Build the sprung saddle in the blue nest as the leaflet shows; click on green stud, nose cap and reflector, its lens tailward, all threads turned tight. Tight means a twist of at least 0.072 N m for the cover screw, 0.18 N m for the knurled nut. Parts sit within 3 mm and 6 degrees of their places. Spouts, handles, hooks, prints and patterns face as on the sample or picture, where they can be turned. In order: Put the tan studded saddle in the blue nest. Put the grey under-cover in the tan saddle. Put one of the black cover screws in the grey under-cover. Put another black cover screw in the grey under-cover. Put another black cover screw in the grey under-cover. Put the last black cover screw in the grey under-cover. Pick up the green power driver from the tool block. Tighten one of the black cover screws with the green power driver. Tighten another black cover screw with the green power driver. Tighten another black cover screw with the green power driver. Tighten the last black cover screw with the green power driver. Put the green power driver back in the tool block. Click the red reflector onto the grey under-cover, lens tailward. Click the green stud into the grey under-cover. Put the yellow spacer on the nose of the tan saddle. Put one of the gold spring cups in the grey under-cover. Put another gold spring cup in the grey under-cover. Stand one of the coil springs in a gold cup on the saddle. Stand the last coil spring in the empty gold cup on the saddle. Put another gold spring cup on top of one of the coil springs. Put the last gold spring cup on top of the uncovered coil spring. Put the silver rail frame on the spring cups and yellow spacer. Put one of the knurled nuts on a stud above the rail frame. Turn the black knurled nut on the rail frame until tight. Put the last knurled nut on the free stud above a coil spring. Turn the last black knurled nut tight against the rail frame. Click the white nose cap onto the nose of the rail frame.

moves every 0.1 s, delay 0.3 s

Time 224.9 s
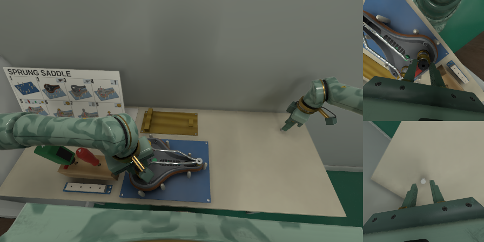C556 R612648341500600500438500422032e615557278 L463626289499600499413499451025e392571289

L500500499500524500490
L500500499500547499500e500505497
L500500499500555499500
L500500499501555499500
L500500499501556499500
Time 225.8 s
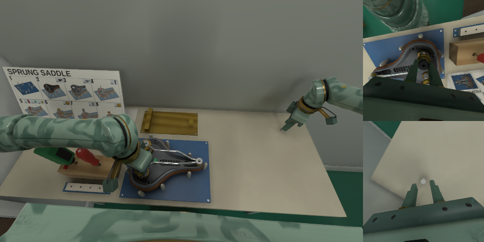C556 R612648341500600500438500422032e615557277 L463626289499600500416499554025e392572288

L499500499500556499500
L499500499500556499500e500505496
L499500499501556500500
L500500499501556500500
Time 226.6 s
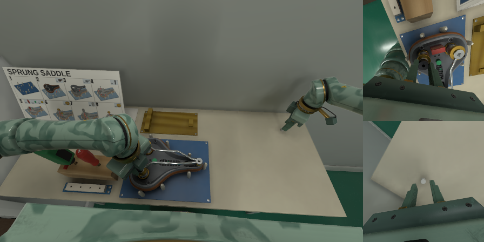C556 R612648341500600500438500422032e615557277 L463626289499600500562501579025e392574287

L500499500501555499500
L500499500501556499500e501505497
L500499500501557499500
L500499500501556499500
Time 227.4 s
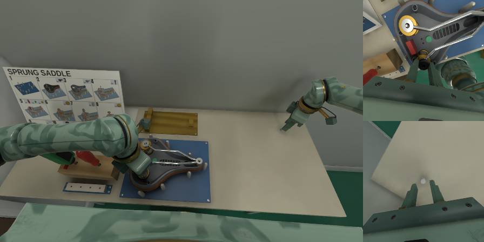C556 R612648341500600500438500422032e615557278 L463626289499600500572500430025e392577284

L500499500500556500500
L500499500500556500500e501505497
L500499500501552499510
L500499500501532499509
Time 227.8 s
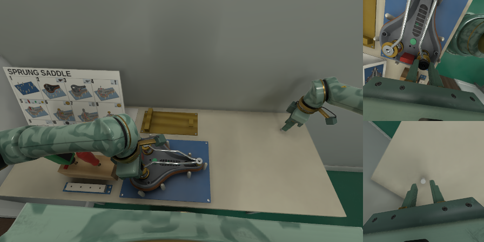C556 R612648341500600500438500422032e615557278 L463626289499600500496499400025e392579283

L499499499500512500500
hold
L500500500500496500500
L500500500500476500500
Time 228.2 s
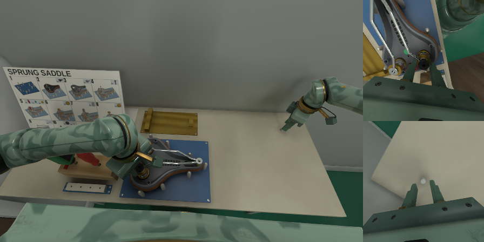C556 R612648341500600500438500422032e615557278 L463626289499600500440500420034e393581282

L500500499500455501500
L500500499499446501500e500497503
L500499500500445500500
L500499500500445500500
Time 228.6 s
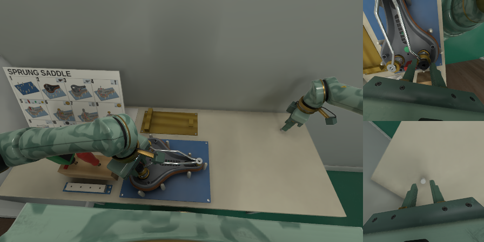C556 R612648341500600500438500422032e615557278 L463626289499600500461500408034e392580282

L500500499500444500500
L500500499500444501500e500498502
L500499500500444501500
L500500499499444500500
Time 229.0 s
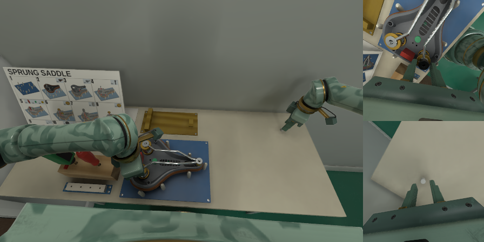C556 R612648341500600500438500422032e615557278 L463626289499600500541500409034e392579284

L500500499500444500500
L500499500500444501500e500498503
L500499500500444500500
L500500500500444500500
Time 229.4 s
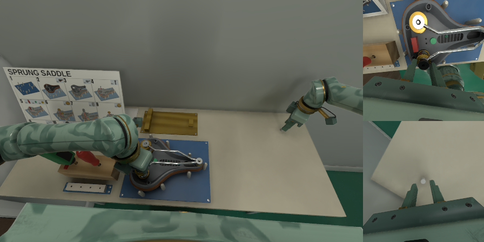C556 R612648341500600500438500422032e614557278 L463626289499600499595501470034e392577285

L500500499499445501500
L500500500499444501500
L500500500500444500500e500499501
L500499500500444500500
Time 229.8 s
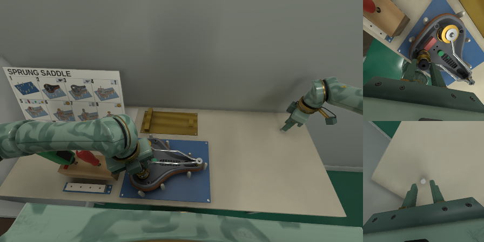C556 R612648341500600500438500422032e615557278 L463626289499600500586501551034e392576286

L500499499500445501500
L500499499500444501500e500498501
L500500499500444500500
L499500500499445500500
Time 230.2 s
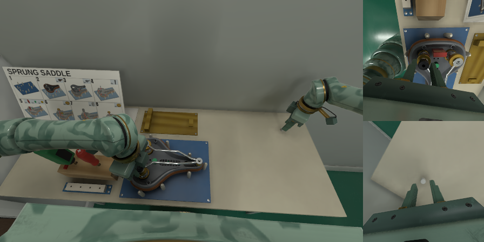C556 R612648341500600500438500422032e615557277 L463626289499600500521500598034e392574287

L499500500499444500500
L500500500500444501500
L500499499500445501500e501499502
L500499499500445500500
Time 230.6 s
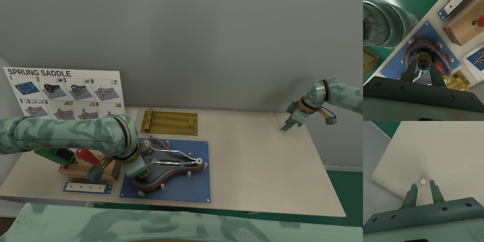C556 R612648341500600500438500422032e615557278 L463626289499600500441500581034e392573288

L500500499500444500500
L500500500500444500500
L500499500500448500500
L500499500499467500500
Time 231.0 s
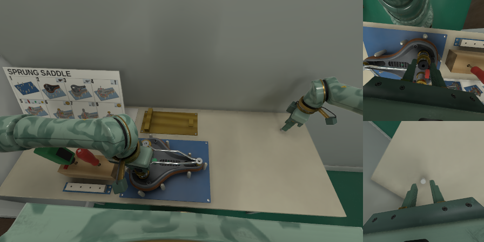C556 R612648341500600500438500422032e615557278 L463626289499600500401499510034e392572288

hold
L500500500500499500500
L500500499500500500484
hold
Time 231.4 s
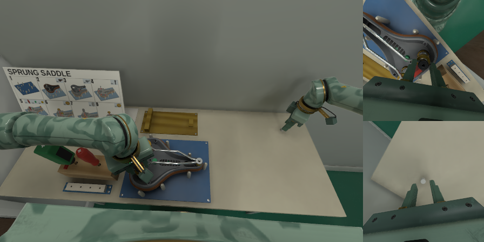C556 R612648341500600500438500422032e615557278 L463626289499600499412499452034e391570289

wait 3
L500500499500500500490
hold
hold
L500500499500524500500e500504498
L500500499501547500500
L500499499501554499500
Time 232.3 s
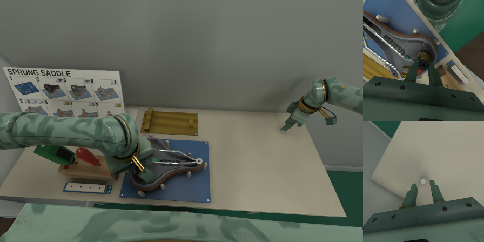C556 R612648341500600500438500422032e615557277 L463626289499600499413499451025e392570289

L500499499500556499500
L500499499500556500500e500504497
L500499499500556500500
L500499499500556500500
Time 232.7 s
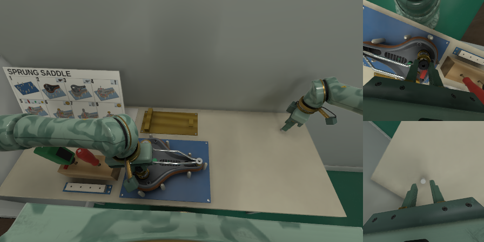C556 R612648341500600500438500422032e615557277 L463626289499600500400499504025e392571289

L500499499500556500500
L499499499500557500500
L499499499500556499500e500505497
L499499499500556499500
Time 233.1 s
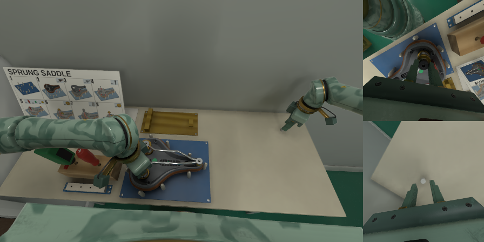C556 R612648341500600500438500422032e615557278 L463626289499600500436500577025e392573288

L500499499501556499500
L500499499501556500500
L500499500501556500500e501504497
L500499500500556499500
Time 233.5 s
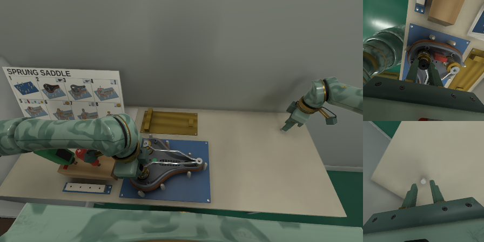C556 R612648341500600500438500422032e615557277 L463626289499600499514501599025e391574287

L499499500500557499500
L499499500501556499500
L500499500501555499500
L500499500501556499500e500505496
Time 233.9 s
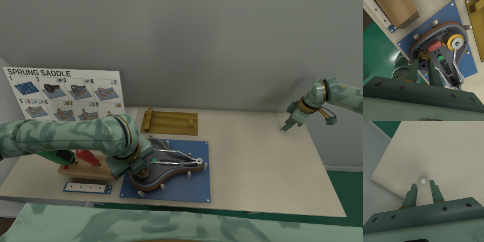C556 R612648341500600500438500422032e615557278 L463626289499600499583501555025e392576286

L500499500501556499500
L500499500500556499500
L500499500500556500500
L500499499500556499500e500505496
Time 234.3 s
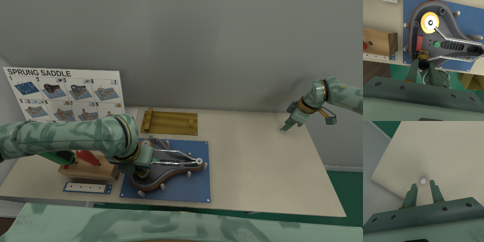C556 R612648341500600500438500422032e615557278 L463626289499600500597501475025e392577285

L500499500500555499500
L500499499501555499500
L500499500501556499500e500505496
L500499500500556500500
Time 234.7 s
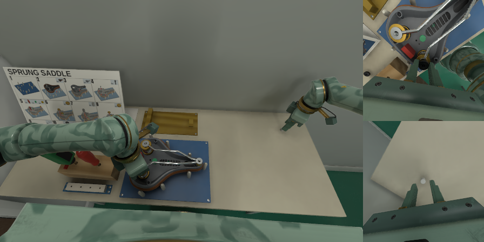C556 R612648341500600500438500422032e615557278 L463626289499600499546500411025e392578284

L500499500500552500510
L500499500500533500509
L499499499500512500500
hold
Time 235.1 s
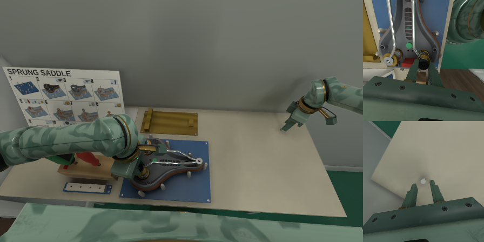C556 R612648341500600500438500422032e615557277 L463626289499600500466499406025e393580283

L500500499500496500500
L500500499500476500500e500501499
L500500500500455500500
L500500500500446500500
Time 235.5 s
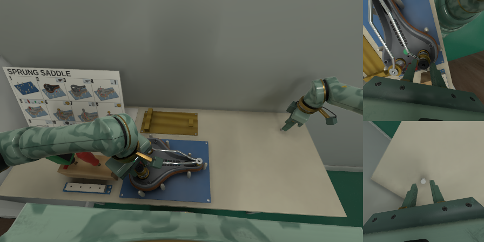C556 R612648341500600500438500422032e615557277 L463626289499600500439499420034e392580282

L500499500500444501500
L500499500500444501500e500497502
L500500499500444500500
L500500499500444500500
